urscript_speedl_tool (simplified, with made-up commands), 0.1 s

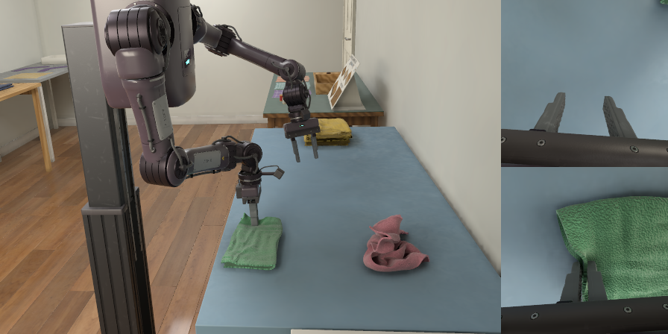R -12 649 1357, 6 100 -8, -9 -7 -99, 7. L 167 526 1575, 16 97 -19, -98 14 -10, 50. Base. Camera 1446, -1 33 94, 100 4 0

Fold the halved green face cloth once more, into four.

right: speedl(in_tool([0.002, 0.015, -0.001, 0.00, 0.00, 0.00]), a=5)
right: rq_move(240)
left: speedl(in_tool([0.000, 0.000, 0.000, 0.00, 0.00, 0.00]), a=5)
left: rq_move(139)
set_base([0.000, 0.000, 0.00])
